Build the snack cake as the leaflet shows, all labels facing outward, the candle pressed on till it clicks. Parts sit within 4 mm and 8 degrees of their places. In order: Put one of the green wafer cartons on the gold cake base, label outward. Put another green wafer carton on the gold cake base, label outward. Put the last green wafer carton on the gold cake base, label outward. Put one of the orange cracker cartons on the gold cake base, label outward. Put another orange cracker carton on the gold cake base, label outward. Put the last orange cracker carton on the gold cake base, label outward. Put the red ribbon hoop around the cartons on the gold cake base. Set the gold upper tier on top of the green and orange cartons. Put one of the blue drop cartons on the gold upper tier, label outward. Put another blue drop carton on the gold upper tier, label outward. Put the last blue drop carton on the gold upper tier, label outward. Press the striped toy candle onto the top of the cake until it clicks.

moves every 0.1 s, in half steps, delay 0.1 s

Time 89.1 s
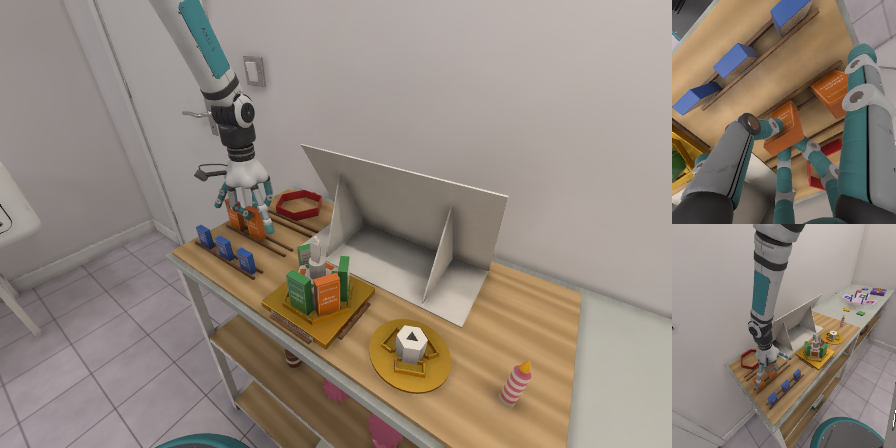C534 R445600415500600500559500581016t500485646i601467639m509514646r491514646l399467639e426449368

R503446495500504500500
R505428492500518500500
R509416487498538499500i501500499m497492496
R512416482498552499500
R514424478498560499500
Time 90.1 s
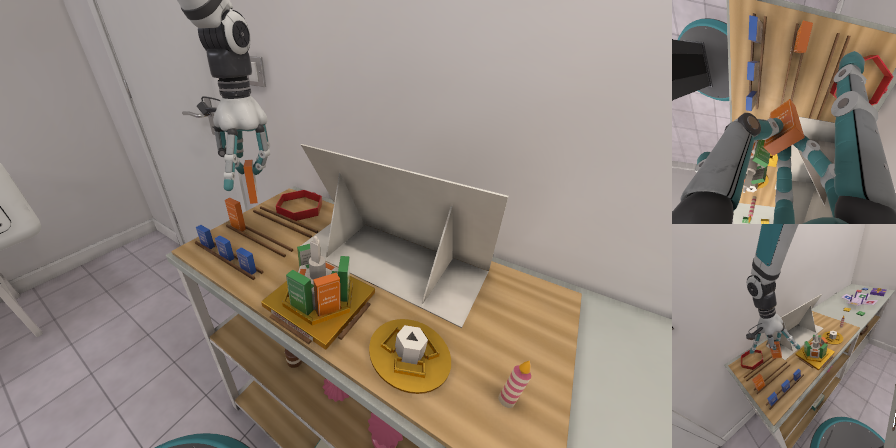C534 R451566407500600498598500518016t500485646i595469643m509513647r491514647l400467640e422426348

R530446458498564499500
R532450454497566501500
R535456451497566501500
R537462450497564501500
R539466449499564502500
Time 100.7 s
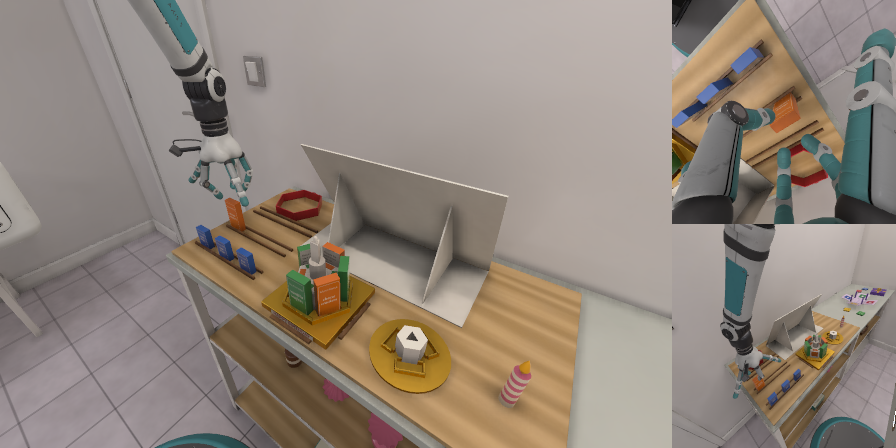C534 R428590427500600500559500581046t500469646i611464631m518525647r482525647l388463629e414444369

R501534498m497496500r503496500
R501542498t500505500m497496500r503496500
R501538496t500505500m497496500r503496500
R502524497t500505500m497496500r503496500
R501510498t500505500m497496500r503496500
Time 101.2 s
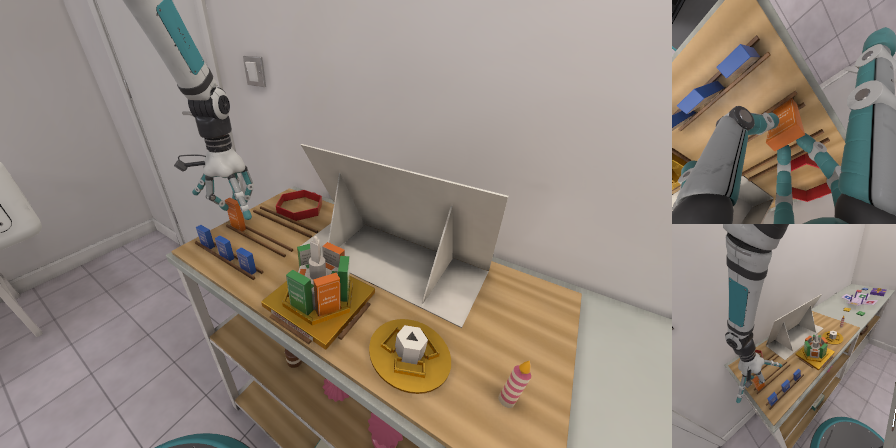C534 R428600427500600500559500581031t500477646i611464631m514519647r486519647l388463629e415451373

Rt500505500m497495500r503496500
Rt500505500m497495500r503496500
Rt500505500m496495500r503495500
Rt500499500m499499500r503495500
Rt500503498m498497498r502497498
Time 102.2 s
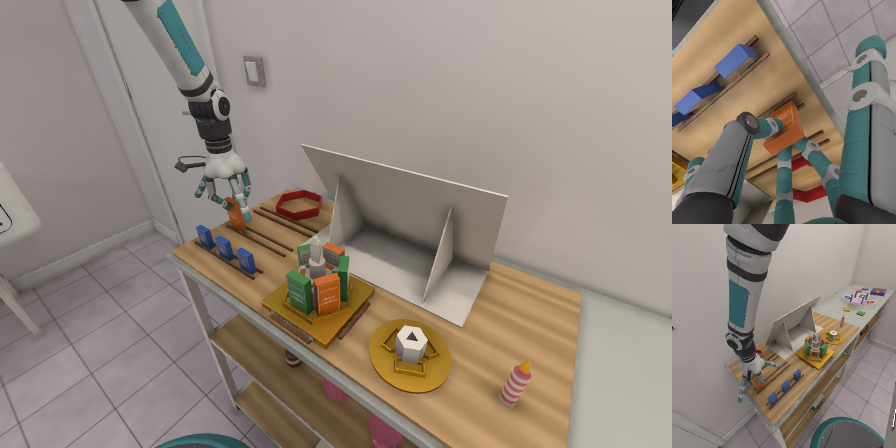C534 R428599427500600500559500581016t500484646i606466636m509513646r491513646l393465634e415451373

R515436481502506501500i495502504l506502504
R525424462502516501500i497501502m498493497l506502504
R537418443501526503500l506502504
R546422430501534503500l507502504
R552428421502540501500i501500499l507502504
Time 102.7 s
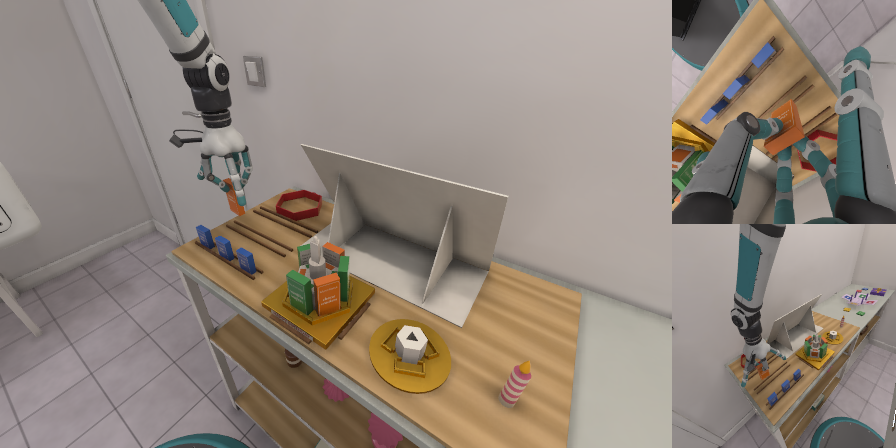C534 R435581418499600501571500571016t500484646i598468641m509513646r491513646l402468641e417437362

R556436419502540501500
R558442416502540501500r501493497l505502502
R558450411502540501500
R559458410502540501500
R563468408502540501500
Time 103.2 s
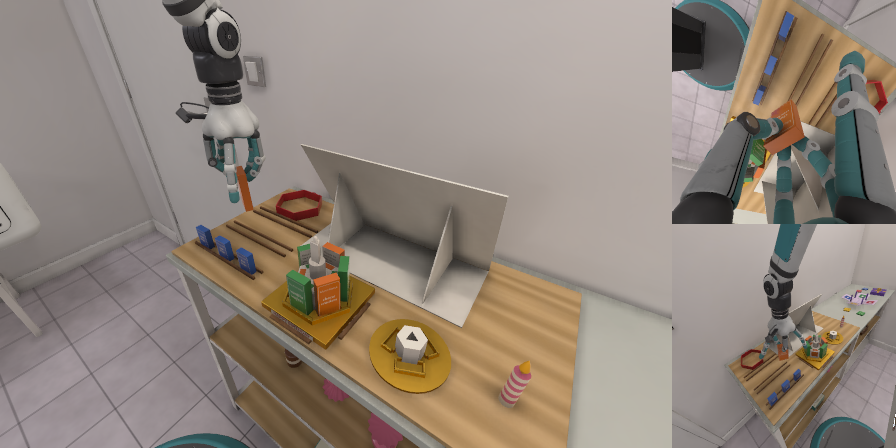C534 R451565395499600505592499539016t500484646i595469643m509513646r491513646l411471645e421421342

R565478404502540501500m499492497
R564492403502540501500
R563508405503538499500
R557528413503534499500
R551546423501530498500
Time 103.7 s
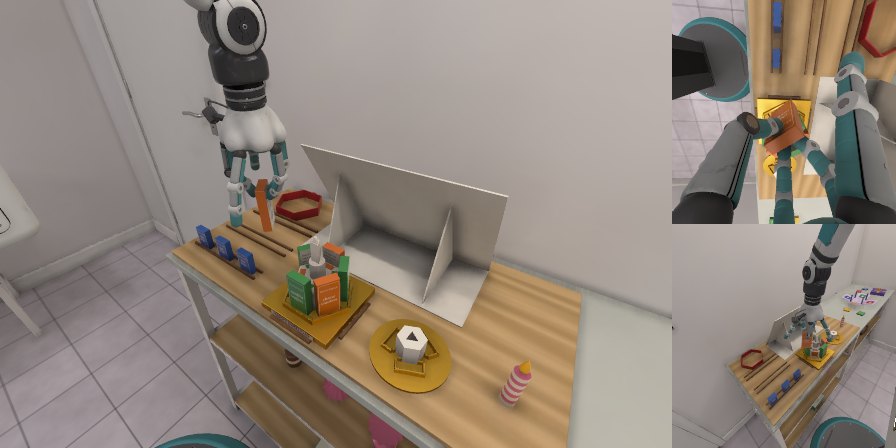C534 R468563369500600508600500502016t500484646i595469643m509512647r491513646l411471645e426416327

R535556447498520499500
R519560472498508499500
R509560489
R504560498
R502560501
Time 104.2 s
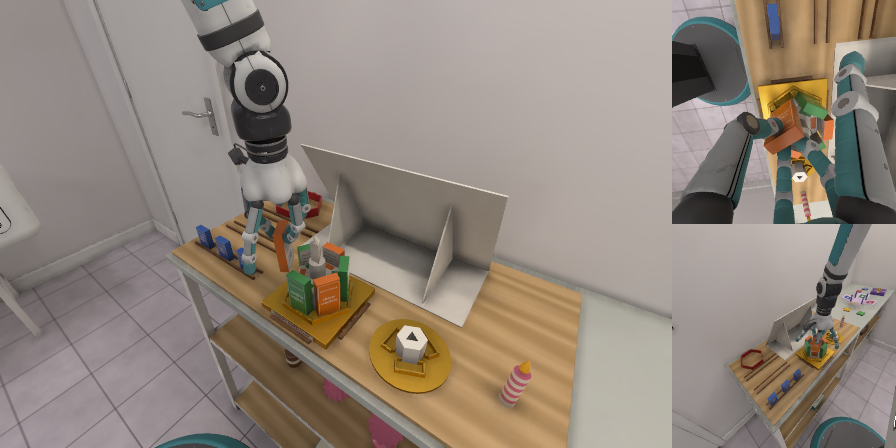C534 R476579360501600508599500489016t500484646i595469643m509512647r491513646l411471645e440423329

R502556501
R501542498
R501526498
R498510499m500492497r500493497
R498502499
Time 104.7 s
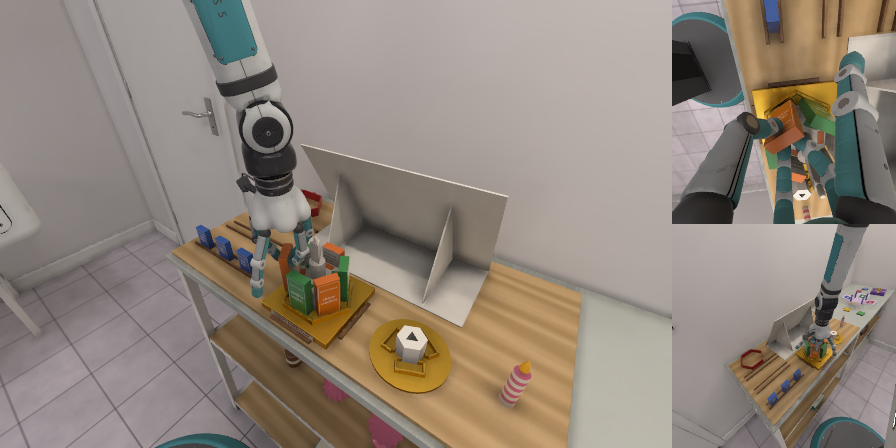C534 R476591360501600508599500490016t500484646i595469643m509512647r491513646l411471645e448432335

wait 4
R498498499
hold
R498498499
R498498499
hold
hold
R501502498503502499500
R506504499
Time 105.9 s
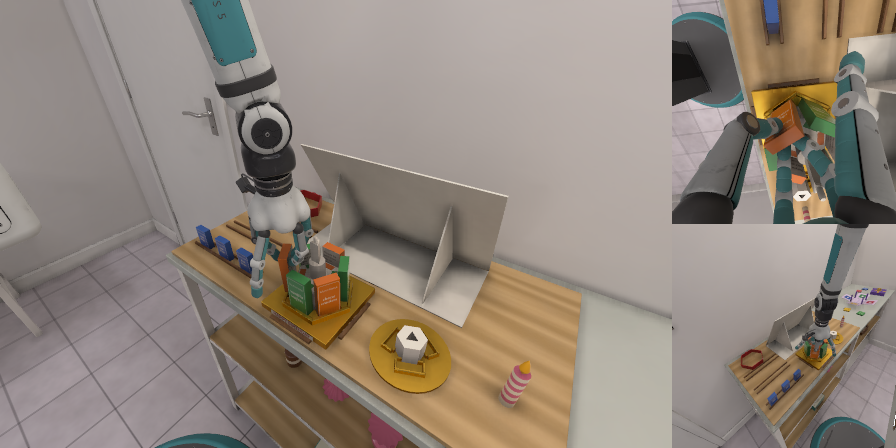C534 R476591360501600508599500490016t500484646i595469643m510512647r491513646l411471645e448433335

R507506497503502499500
R506506499503504499500
R502506494503502499500
R500506493
R498506492
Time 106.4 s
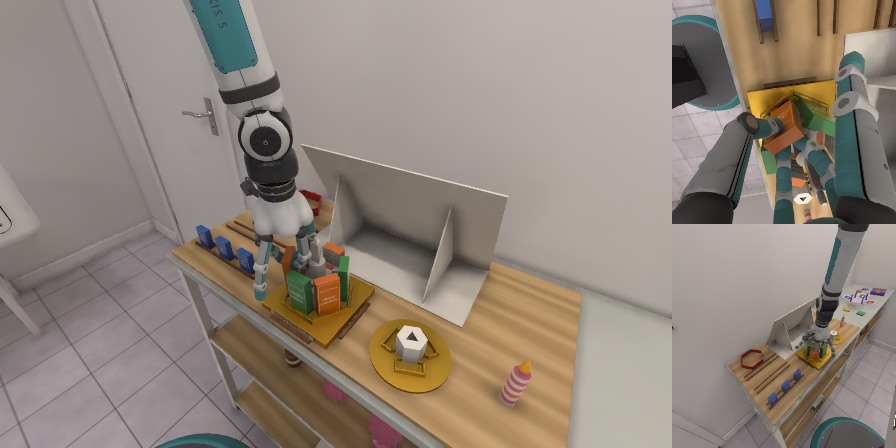C534 R477593360502599510599500487016t500484646i595469643m510512647r491513646l411471645e450434335

R498506492m500492497r499493498
R499506497496500502500
R501508506492500504500
R502510511491500506500
R503508509489500505500
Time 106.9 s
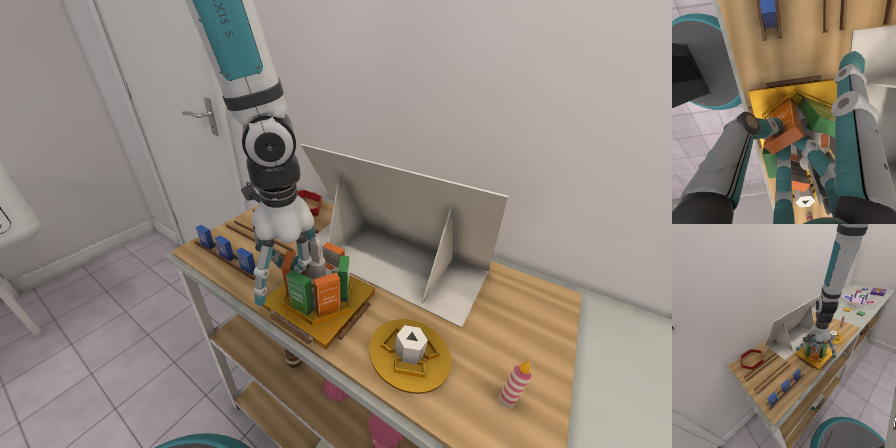C534 R477595359501600509599501488016t500484646i595469643m510512647r491513647l411471645e451436337

R502504504493500503500
hold
hold
R499494497t500507496i504499498m500495497r499495498
R499490497t500502499i501500499m500498499r500498499
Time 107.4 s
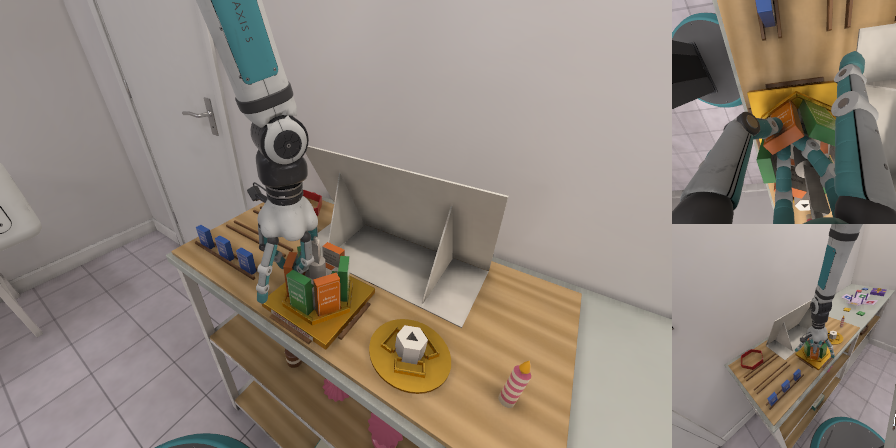C534 R478597361497600503599503487016t500484646i595469643m510512647r491512647l411471645e452438339

Rt500499500i499500500m501500500r500501500
Rm501501500r499501500
Ri497501502
R500498500t500500499i499500501m501501500r499501500
Rt500497499i501500500m503503500r497503500l496499498
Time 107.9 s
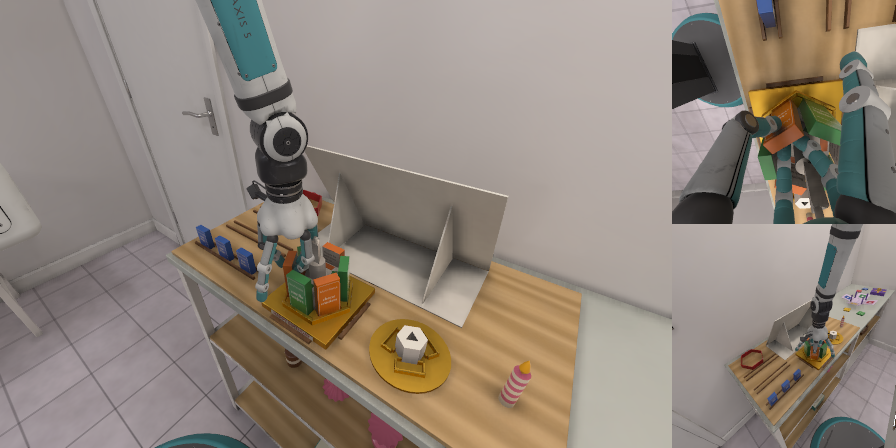C534 R478596361497600503599503487019t500481647i595469643m510513647r490514647l411471645e452438338

R498496499t500493500i509497494m504506500r495506500l490497495
R499486497t500490500i512496491m505508500r494508500l487496493
R498470499t500490500i509497494m506509500r494509500l487496492
R489444505t500490500i511496491m507509500r494509500l488496491
R474426514500498500500t500490500i508497493m507510500r493509500l490496492
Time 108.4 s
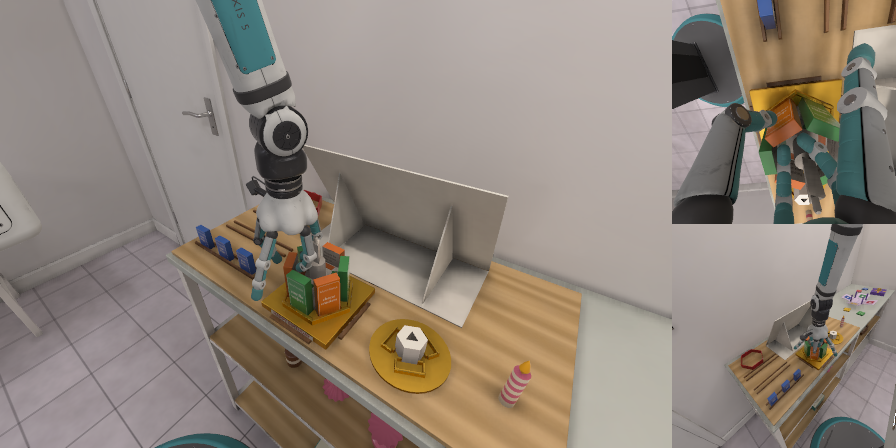C534 R478593361498600503599503487039t500471646i602467638m516521647r484522646l398467638e450435337

R453428539500488500500t500489500i506498495m507510500r493509500
R437444566500478500500t500489500i504499496m507510500r493510500l496499497
R436466590498468499500t500489500m507509500r493510500
R445484602497462501500t500489500m507509500r493510500
R459500610500462500500t500489500m507509500r493509500
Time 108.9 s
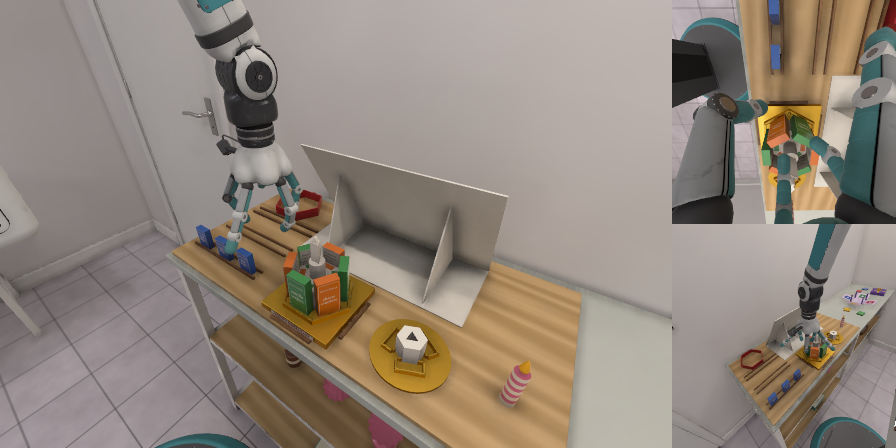C534 R465577375498600502600502503074t500454647i612464630m526536647r474536647l388464630e434425338

R470512612500462500500t500489500m507510500r493509500l499499499
R480520611500460500500t500489500m507510500r493509500
R489526612502460501500t500489500m507510500r493510500
R498532612503462499500t500489500m506509500r493510500
R510536609503462499500t500489500m506509500r493510500
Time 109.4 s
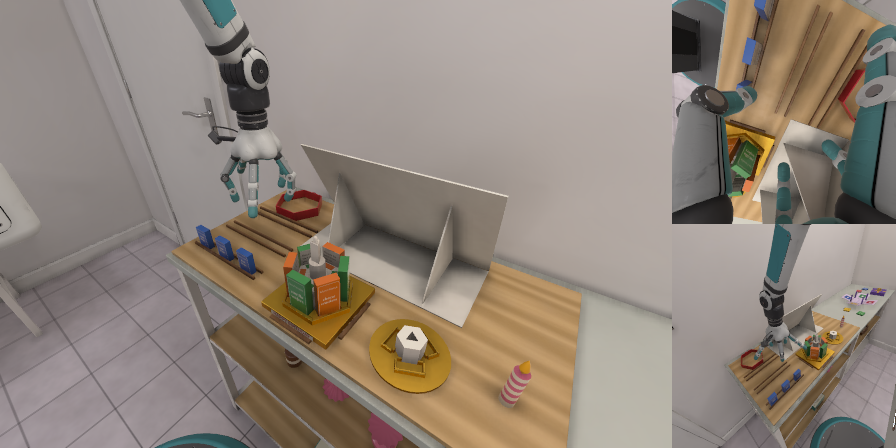C534 R457581407498600500592502540109t500437647i613464629m537550647r464550647l388463630e429435355

R518540608501462498500t500489500m506509500r494509500
R525542605501462498500t500489500m507509500r494509500
R531546602503462499500t500490500m507509500r494509500
R537548596503464499500t500490500m507509500r493509500
R540546584503472499500t500492500m506509499r494508499
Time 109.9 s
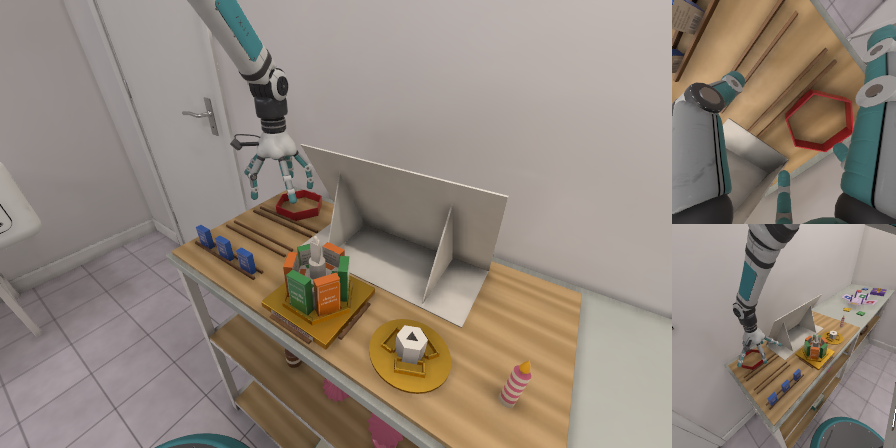C534 R462593438499600499571501570144t500419647i613464629m547564647r453564647l387463629e431459371

R538540570503480499500t500495500
R527530546
R514518526t500499500r499501500
R507506512
R503500502501500498500
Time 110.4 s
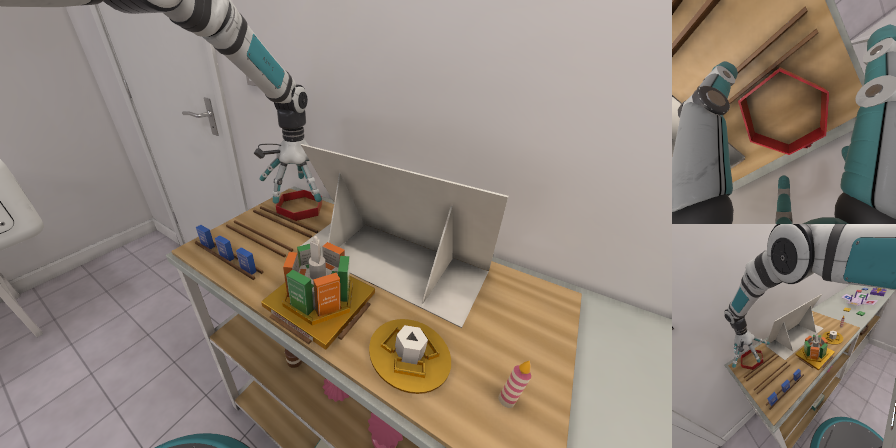C534 R469603455499600499559501581158t500410647i613464629m553573646r447572646l387463629e434484378

hold
R501498496
Rt500502500m498498500r502498500
R502506497t500505500m496495500r503495500
R501516498t500505500r503496500
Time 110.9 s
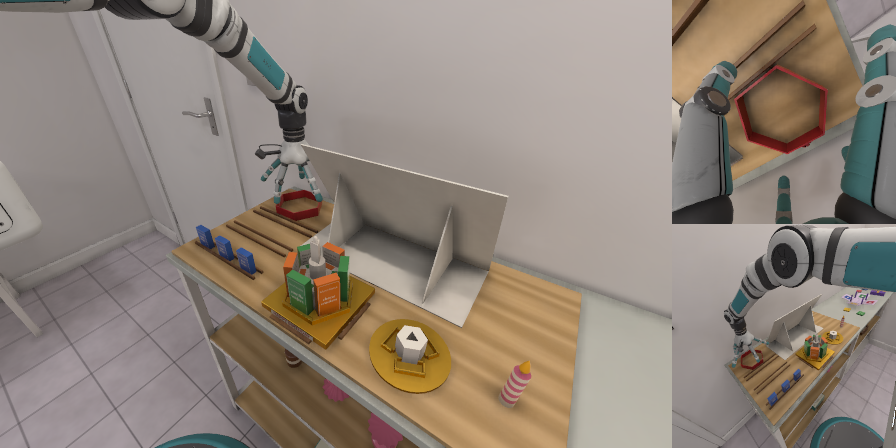C534 R470603455500600500559500581158t500410647i613464629m552572646r448572646l387463629e434485378

R501532498t500504500m497495500r503496500
R501542498t500503500m497495500r503496500
R502536497t500503500m497495500r503496500
R502522497t500503500m497496500r503496500
R501508498t500503500m497496500r503496500
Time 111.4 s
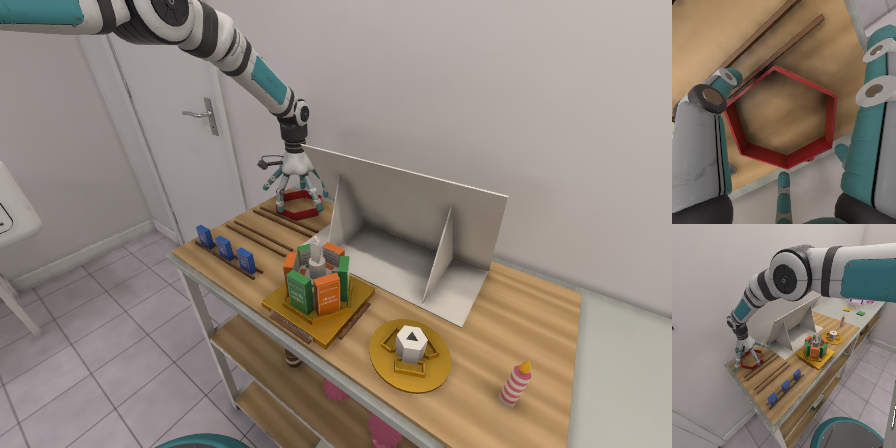C534 R470612456500600499559501581145t500418647i613464629m546564646r453565647l387463629e434493378

Rt500503500m497496500r503496500
Rt500504500m497496500r503496500
Rt500500499m499499500r501500500
Rt500504501i499500501m497497501r502498501l501501501
Rt500508501i495501504m495494501r505495501l503501503
Rt500510502i494502505m494492501r506493501l507502506
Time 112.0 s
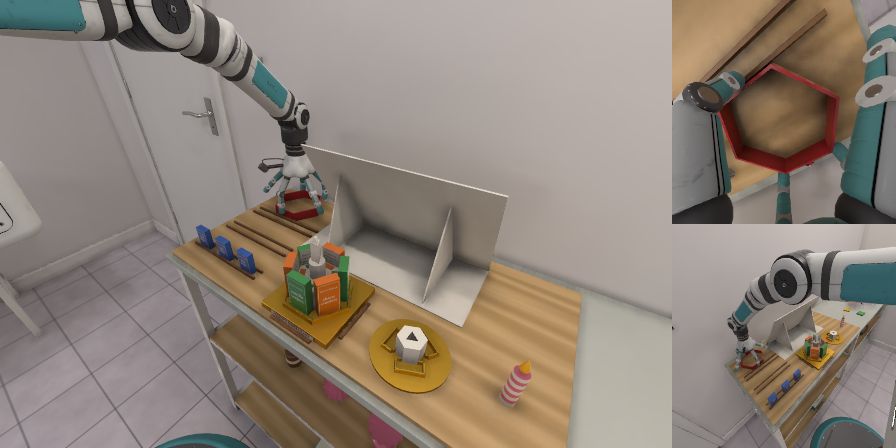C534 R470613456500600500559500581137t500421646i612464629m544560646r455561647l388463630e434495378

Ri494502505r506493501
R501498496t500511501i494502505m493491501r507491501l506502505
Ri494502505l506502505
R499492497i494502504m492491501l506502505
R499482497i494502504
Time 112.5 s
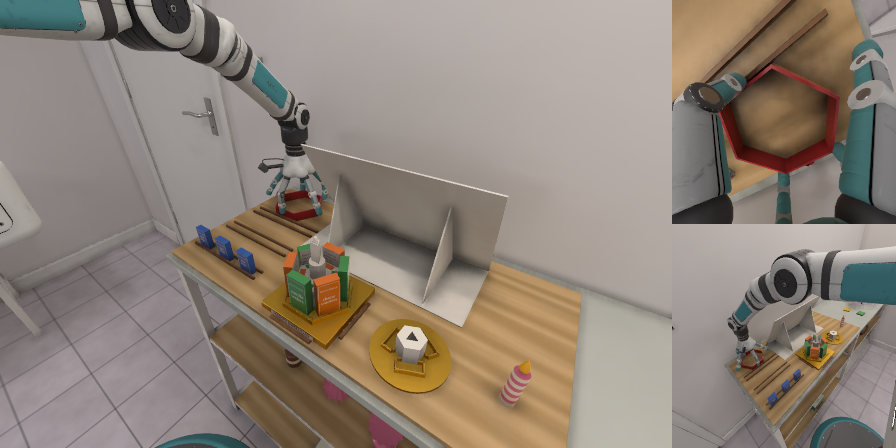C534 R470613456500600500559500581135t500422647i603467637m544559646r456560647l397466638e434495378

R496468492i494502504
R487450484500502500500i493502504r507492501
R474430474500512500500i493502504
R465416463500526500500
R462412456500542500500i495502502
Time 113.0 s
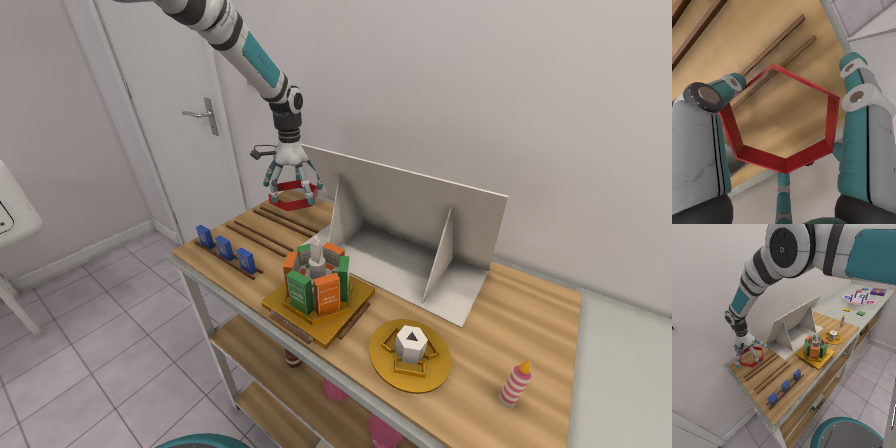C534 R467603453500600500562500578135t500422647i594469643m544559646r456560647l400467640e433480377

R464414453500556500500
R467418452499564502500
R470422451499566502500
R474424449499564502500
R476424446499564502500
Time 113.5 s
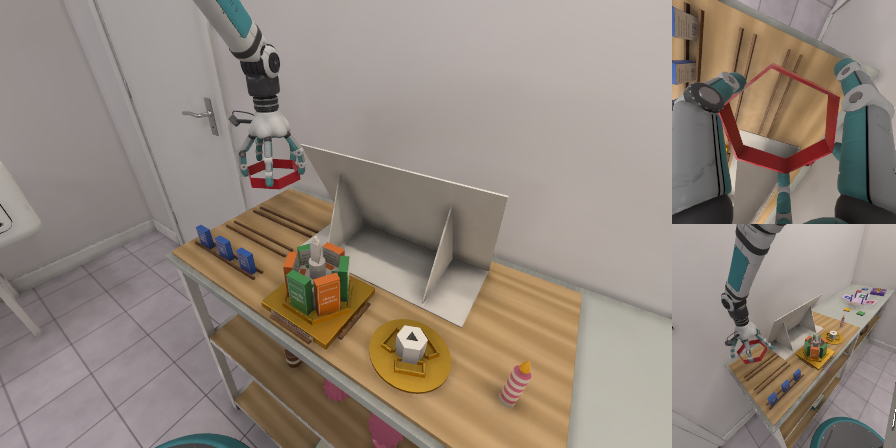C534 R457578439500600501595500530135t500422646i589471645m544559646r456560647l400467640e427450369

R479424441499566502500
R483426439499566502500
R491430434499566502500
R496434430497564501500
R503440426497564501500
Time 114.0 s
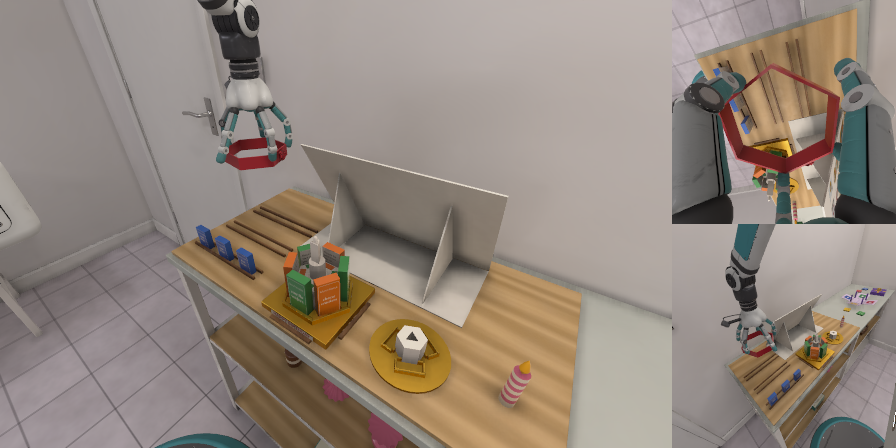C534 R452558423500600501595501468135t500422646i589471645m543559646r456560647l400467640e421430354

R511446421500566500500
R519454417500566500500
R527462415497564501500m492492501r508493501
R536474416497564501500
R543484416500564500500
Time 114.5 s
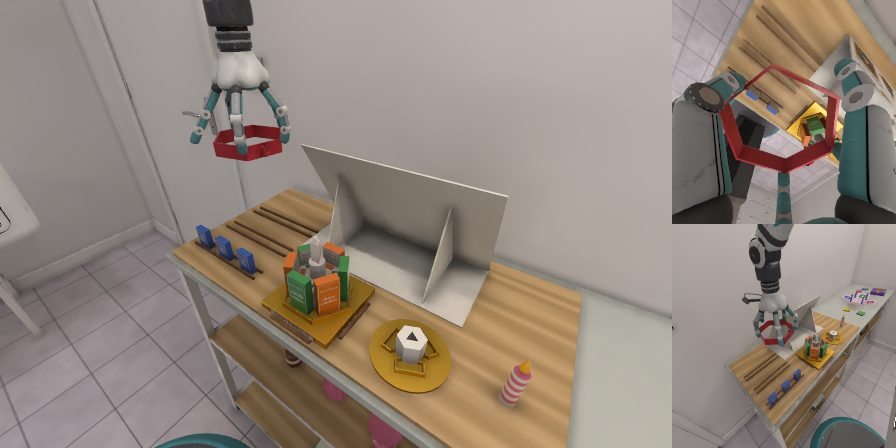C534 R456546403500600500563500422135t500422646i589471645m543559646r456560647l400467640e418417336

R548494416500564500500
R551504419498566499500
R555514424498566499500
R556520426500564500500
R557528428500564500500
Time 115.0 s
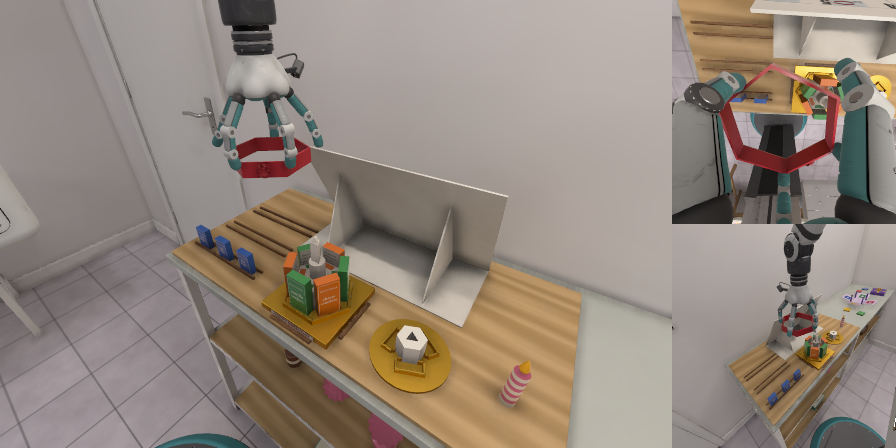C534 R471547379500600501498501400135t500422646i589471645m544559646r456560647l400467640e421413325

R557536432498564499500
R555548435498558499500
R554560440500550500500
R545566450500538500500
R529566467498520499500
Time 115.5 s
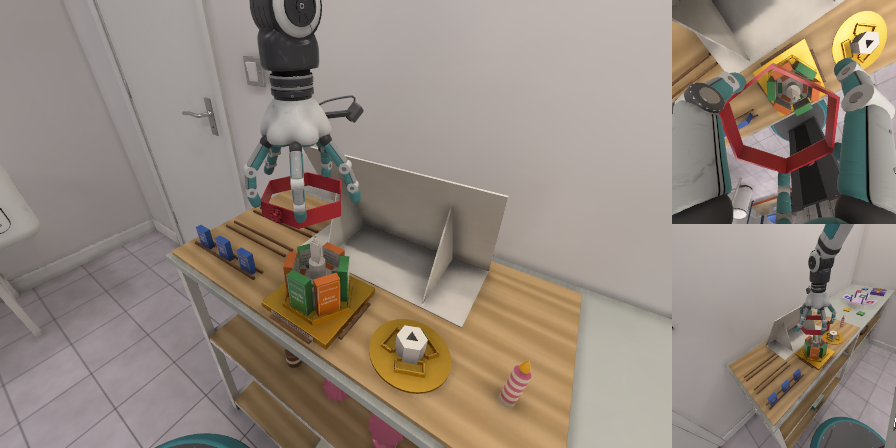C534 R486560362499600501446500416135t500422646i589471645m544559646r456560647l400467640e433418324

R514564483499508497500
R504560493
R499556497
R498556499
R498548499
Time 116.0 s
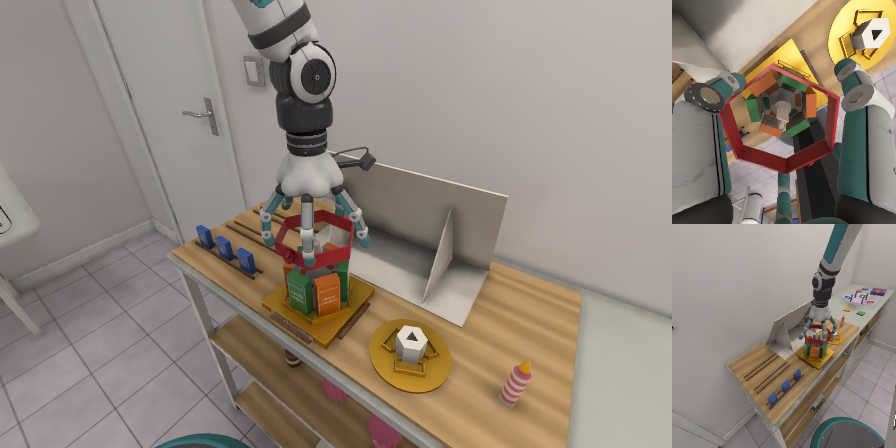C534 R490578359500600500441500420135t500422646i589471645m544559646r456560647l400467640e445427329

R497534498m491493501
R497518498
hold
hold
hold
R499500497
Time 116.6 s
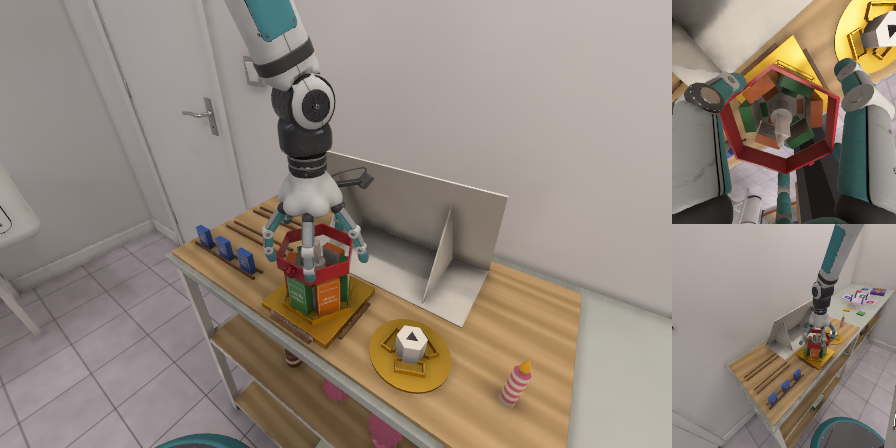C534 R489585359500600500441500419135t500423646i589471645m543560646r456560647l400467640e449432332

R499502497500498500500
R499506497
R499508497
R498510499
R498512499
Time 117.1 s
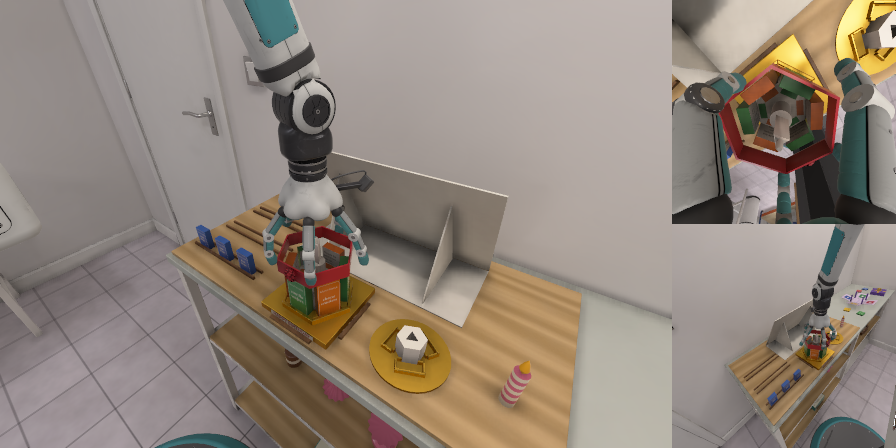C534 R489586358500600500442500419135t500423646i589471645m543560646r456560647l400467640e450433333

R498514499
R499514497
R499518497
R498522499
R498526499
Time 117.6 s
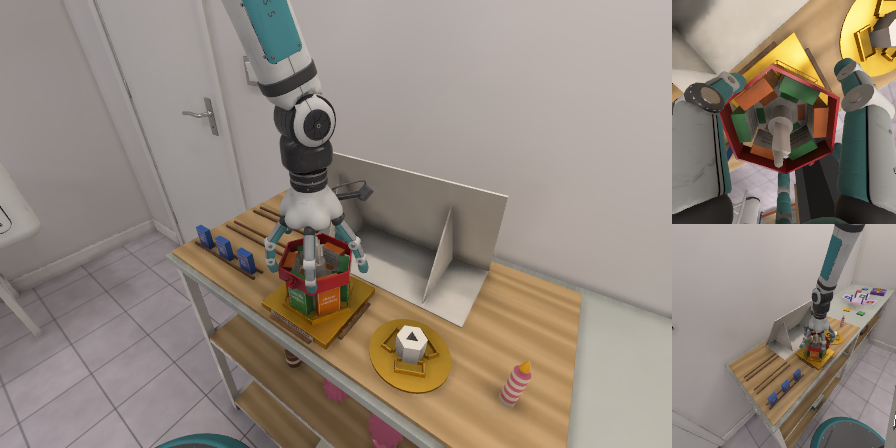C534 R489591358500600500442500419135t500423646i589471645m543560646r456560647l400467640e453436334

R498526499
R499528497
R501526498
R498524499
R498520499
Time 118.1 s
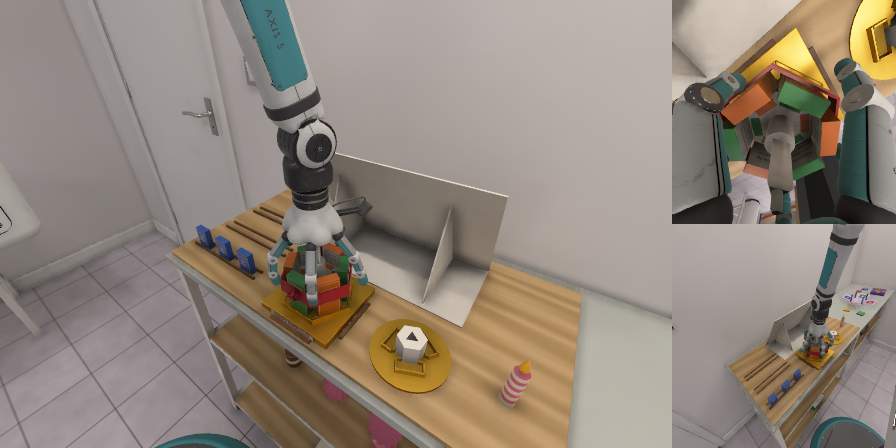C534 R490599358500600500442500419135t500423646i589471645m543560646r456560647l400467640e457442337

R498516499
R499510497
hold
hold
R498498499
hold
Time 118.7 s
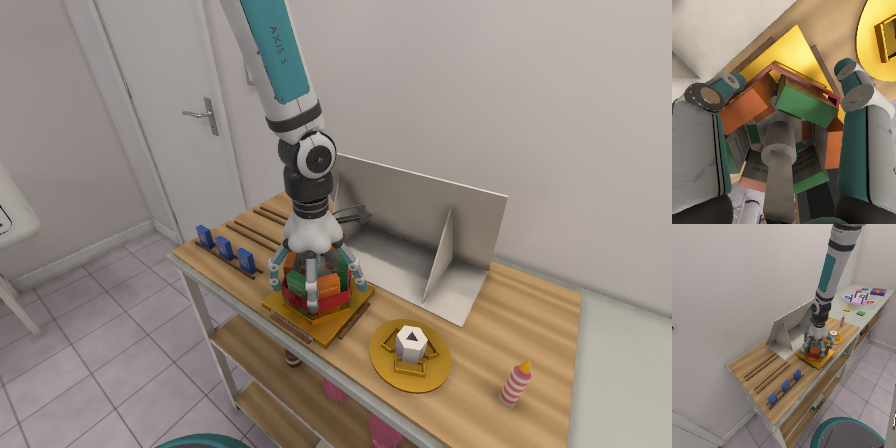C534 R489602358500600500442500419135t500423646i589471645m543560646r456560647l400467640e458445338

Rt500508502m494494501r506495501
Rt500503500m498498500r502498500
Rt500499500m500501500r500501500
hold
Rt500499500m500501500r500501500
Rt500499500m500501500r500501500
Rt500497500i502499499m502503500r498503500l499500499
Rt500495500i509497496m504506500r496506500l495499496
Rt500495500i516495491m505506500l492498494
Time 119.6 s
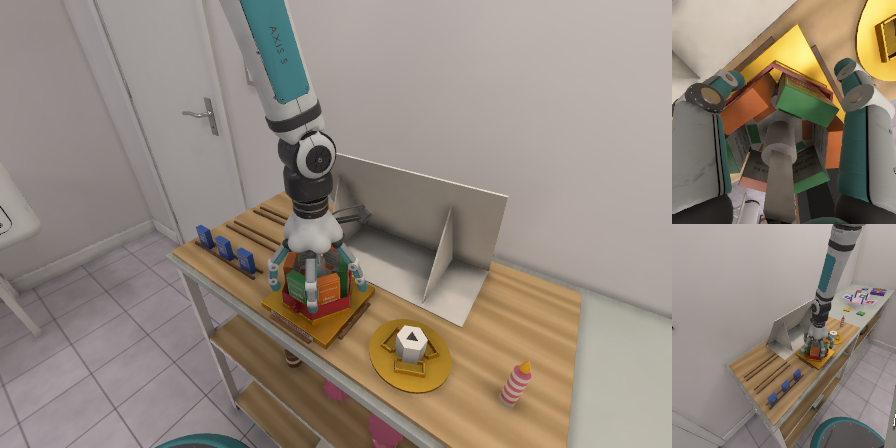C534 R489602358500600500442500419141t500419646i589471645m545562646r454563646l400467640e458445338

Ri515495490l490497492
R498496499t500500501i512496491l492497493
R498486499t500502500i509497493
R498474499i506498495l497499497
R499454497i504499497
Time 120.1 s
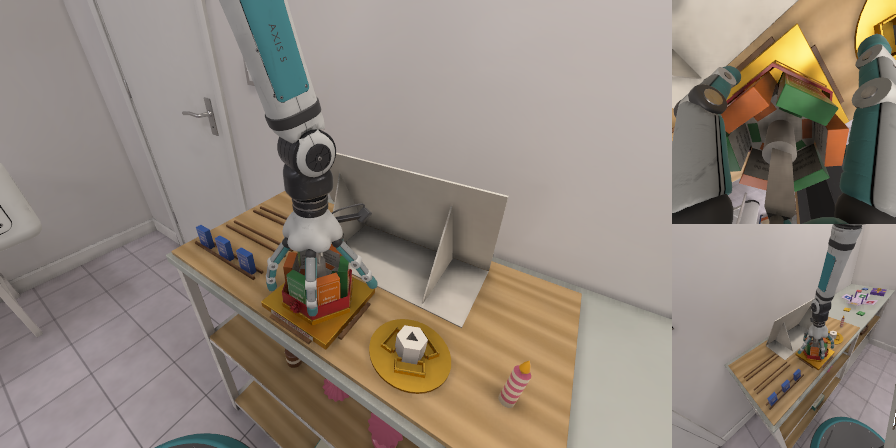C534 R489602358500600500442500419153t500415647i607465634m550568646r451568646l390464632e458444338

R499440497
R498448499t500499500l499500499
R498466499
R498484499
R501494498
